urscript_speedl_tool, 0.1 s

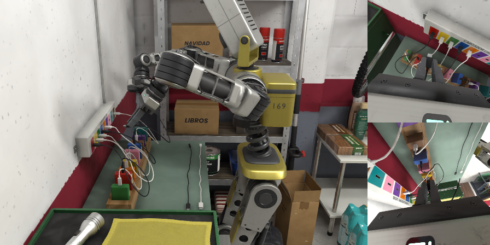R -183 441 1336, -1 86 -52, 100 1 -1, 9. L -183 414 1089, -63 76 -14, -22 0 98, 15. Base. Camera 703, 0 35 93, 100 0 0

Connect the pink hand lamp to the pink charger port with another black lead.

speedl(in_tool([-0.044, -0.068, 0.122, 0.00, -0.41, -0.01]), a=5) # right
rq_move(255) # right
speedl(in_tool([0.049, 0.036, 0.043, -0.38, 0.00, 0.46]), a=5) # left
rq_move(255) # left
set_base([0.000, 0.000, 0.00])
